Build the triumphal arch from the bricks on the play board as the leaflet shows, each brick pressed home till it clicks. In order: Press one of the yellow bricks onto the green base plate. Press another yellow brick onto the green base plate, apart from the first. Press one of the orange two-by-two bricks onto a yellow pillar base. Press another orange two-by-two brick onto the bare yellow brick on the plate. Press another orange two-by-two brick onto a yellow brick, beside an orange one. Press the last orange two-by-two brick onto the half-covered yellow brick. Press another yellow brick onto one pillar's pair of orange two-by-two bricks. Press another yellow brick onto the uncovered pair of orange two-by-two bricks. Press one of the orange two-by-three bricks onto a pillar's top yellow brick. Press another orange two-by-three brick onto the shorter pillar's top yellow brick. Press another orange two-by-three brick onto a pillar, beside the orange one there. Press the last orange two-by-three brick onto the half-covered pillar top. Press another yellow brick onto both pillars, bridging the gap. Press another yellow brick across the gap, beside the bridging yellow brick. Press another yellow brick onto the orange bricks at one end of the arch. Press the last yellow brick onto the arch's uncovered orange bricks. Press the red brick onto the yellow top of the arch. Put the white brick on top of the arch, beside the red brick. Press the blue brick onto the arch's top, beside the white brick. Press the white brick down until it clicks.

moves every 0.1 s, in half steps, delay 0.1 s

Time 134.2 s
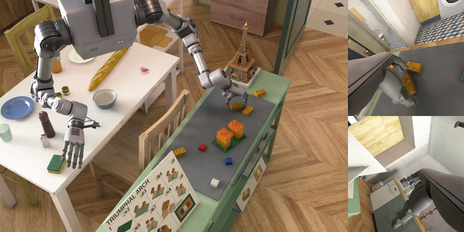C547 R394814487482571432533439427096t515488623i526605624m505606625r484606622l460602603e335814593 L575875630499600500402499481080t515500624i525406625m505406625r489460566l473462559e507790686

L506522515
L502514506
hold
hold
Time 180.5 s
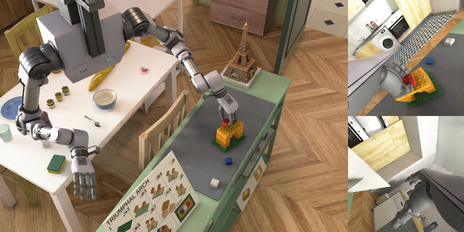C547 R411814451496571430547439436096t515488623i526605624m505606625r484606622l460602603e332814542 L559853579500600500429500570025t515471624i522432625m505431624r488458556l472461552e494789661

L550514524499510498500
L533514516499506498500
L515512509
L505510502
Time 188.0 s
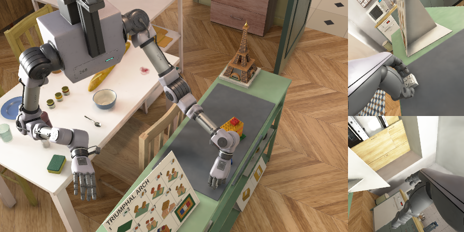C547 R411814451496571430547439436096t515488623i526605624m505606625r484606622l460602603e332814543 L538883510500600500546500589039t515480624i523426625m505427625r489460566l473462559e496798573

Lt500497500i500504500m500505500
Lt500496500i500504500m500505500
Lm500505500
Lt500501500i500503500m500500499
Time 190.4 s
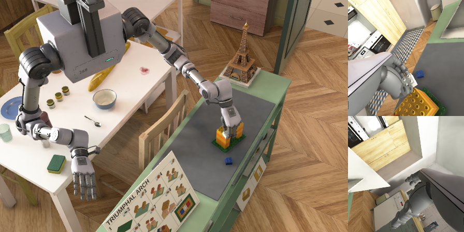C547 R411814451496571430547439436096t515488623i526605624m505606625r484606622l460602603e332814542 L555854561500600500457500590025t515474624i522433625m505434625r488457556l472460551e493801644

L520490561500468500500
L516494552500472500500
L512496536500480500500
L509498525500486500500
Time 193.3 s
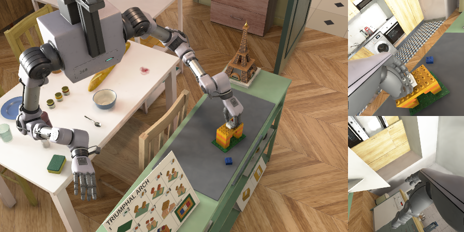C547 R411814451496571430547439436096t515488623i526605624m505606625r484606622l460602603e332814543 L561858577499600496436502577025t515474624i522434625m505434625r488457556l472460551e494792658

L493534510503498503500
L491538510
L490538513
hold
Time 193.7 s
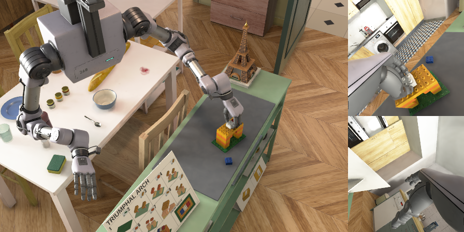C547 R411814451496571430547439436096t515488623i526605624m505606625r484606622l460602603e332814543 L561859577498600497436501576025t515475624i522434625m505435624r488457556l472460551e493793657

hold
L494514507t502477493i499510497m500510497
L498502501500500500500t499500500i500501500m500501500
L500502500t500501500i500499500m500501500
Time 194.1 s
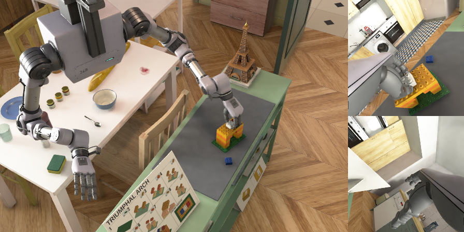C547 R411814451496571430547439436096t515488623i526605624m505606625r484606622l460602603e332814543 L561860577498600497435501576025t515475624i522434625m505435624r488457556l472460551e493793657

L500500500m500499500
L498498501504496500500t500499500i500499500
L498496501507492497500t500500499i500499500m500499500
L497496499505492498500t500504500i500495500m500496500r500500501
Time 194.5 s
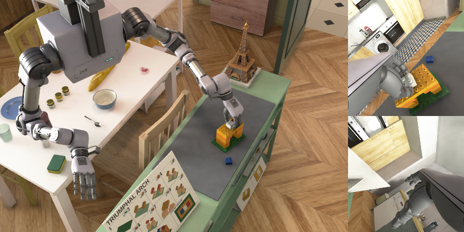C547 R411814451496571430547439436096t515488623i526605624m505606625r484606622l460602603e332814542 L561859577499600498435501576030t514478624i522433625m505433624r488457556l472460551e493793657

Lt501504500i501494500m500493500r500502505l500501504
Lt501502500r500501505l501502505
Li500498500m500497501r500501505l501502506
Lt500498500i500501500m500500501r500501507l500501505
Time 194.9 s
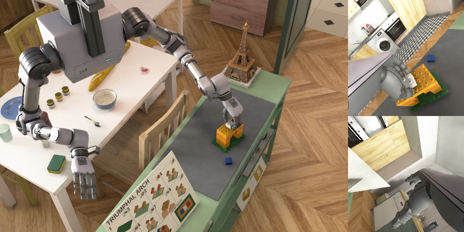C547 R411814451496571430547439436096t515488623i526605624m505606625r484606622l460602603e332814543 L561859577500600500432500574039t515481624i523427625m505427624r488459560l473461554e492794656

Lt500495501i500504501m500503501
Lm500504500
Lt500496500i500504500m500505500r500500501
Lt500495500i499506500m500505500
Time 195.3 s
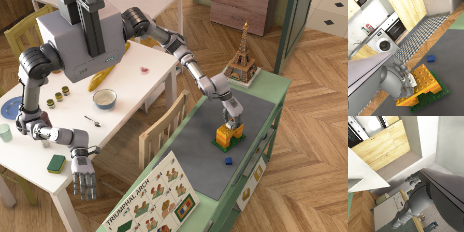C547 R411814451496571430547439436096t515488623i526605624m505606625r484606622l460602603e332814543 L561859577500600500432500574033t515477625i523429626m505429625r489460566l473462559e492794656

Lt500495500i499506500m500505500
Lt500499500i500501500m500501500
Lt502482495i499508497m500507497r500500498l500500499
Lt504466486i499515494m500514493r500500497l500500497
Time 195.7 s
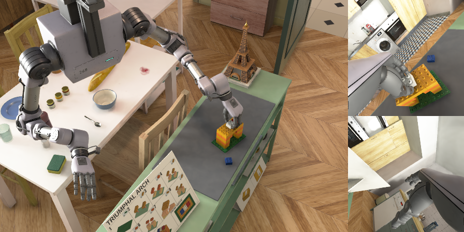C547 R411814451496571430547439436096t515488623i526605624m505606625r484606622l460602603e332814543 L561859577500600500432500574029t515476625i522433626m505432626r489460566l473462559e492794656

Lt505456479i498522492m500520491
Lt505459480i498522492m500520491r500500497
L500498500t505459480i498524491m500522490r500500497l500500498
L500494500l500500498
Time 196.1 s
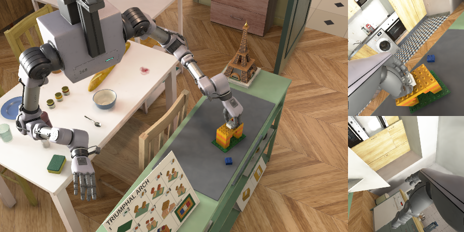C547 R411814451496571430547439436096t515488623i526605624m505606625r484606622l460602603e332814543 L561859577500600500432500574025t515472624i522432625m505432625r489460563l473462557e492794656

L500494500r500500497l500500498
L500494500l500499498
L500496500
Lr500499497l500499498
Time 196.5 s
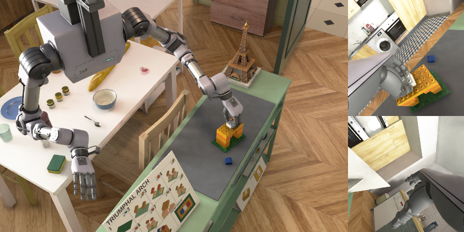C547 R411814451496571430547439436096t515488623i526605624m505606625r484606622l460602603e332814543 L561858577500600500432500574025t514473624i522433625m505433625r489460560l473462554e493794657

hold
hold
Lt506459480r500499499l500499499
hold
hold
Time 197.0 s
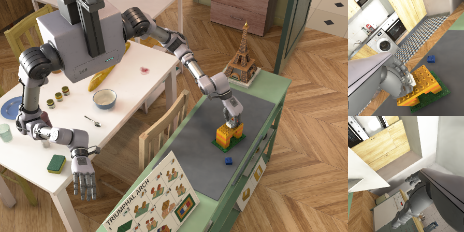C547 R411814451496571430547439436096t515488623i526605624m505606625r484606622l460602603e332814543 L561857577500600500432500574025t515473624i522433625m505433625r488458556l472460552e493793657

L498504501499502498500
L496510502497502497500
L497512503
L501508502
L504504498
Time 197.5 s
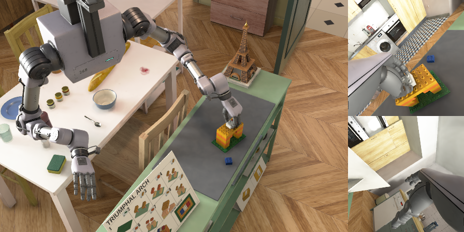C547 R411814451496571430547439436096t515488623i526605624m505606625r484606622l460602603e332814543 L560859578501600498433502574025t515473624i522433625m505433625r488458556l472460552e492794657

hold
L501504502
hold
L498502505
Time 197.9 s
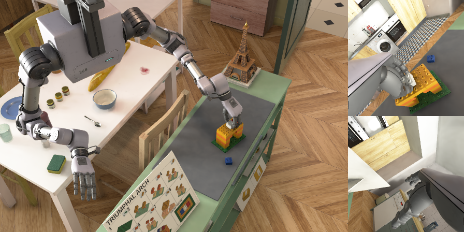C547 R411814451496571430547439436096t515488623i526605624m505606625r484606622l460602603e332814543 L560859578501600498433502574025t515473624i522433625m505433625r488458556l472460552e492794657

hold
L496504502
L497504499
L499504498
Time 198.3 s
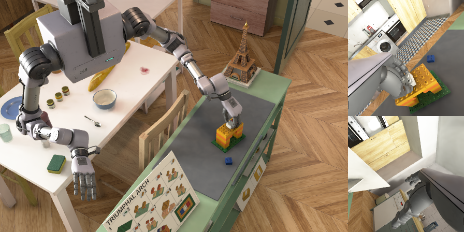C547 R411814451496571430547439436096t515488623i526605624m505606625r484606622l460602603e332814543 L560859578501600498433502574025t515473624i522433625m505433625r488458556l472460552e492794658

L500506500
L499510503
L499514503501498502500
L497518503
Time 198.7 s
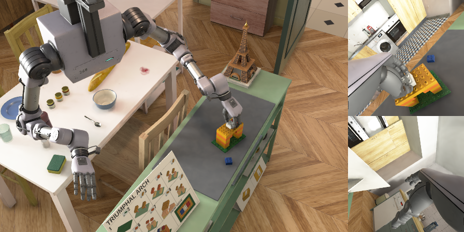C547 R411814451496571430547439436096t515488623i526605624m505606625r484606622l460602603e332814543 L560860578501600498433502574025t515473624i522433625m505433625r488458556l472460552e491794657

L497518503
hold
hold
L499508503t504467487i499517495m500516494r500499500
L500502500500500500500t501488497i500506499m500506498
